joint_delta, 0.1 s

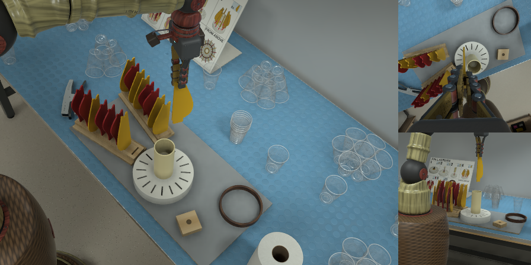R joints -7 16 13 75 0 76 10, 650 73 1269, 0 0 -100, -6 -100 0, 3. Torso joints 291. Base. Camera 293 -598 2096, 32 49 -81, 90 -44 9

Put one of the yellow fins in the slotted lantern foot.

R511519517503499462298497
